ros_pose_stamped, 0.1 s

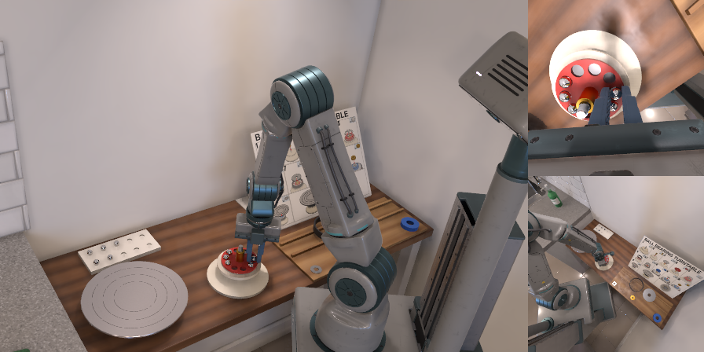R 267 -274 76, 1 -1 -100, -100 2 -1, 15. Base. Camera 326 865 1060, -4 -84 -54, -99 -2 10
pose: {position: {x: 0.2666, y: -0.2735, z: 0.0759}, orientation: {x: -0.701, y: 0.714, z: -0.006, w: 0.000}}
gripper: {position: 0.0149}
base: {forward: 0.0000, left: 0.0000, turn_left: 0.000}

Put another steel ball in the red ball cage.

pose: {position: {x: 0.2670, y: -0.2726, z: 0.0759}, orientation: {x: -0.700, y: 0.714, z: -0.006, w: 0.000}}
gripper: {position: 0.0209}
base: {forward: -0.0001, left: 0.0000, turn_left: 0.000}
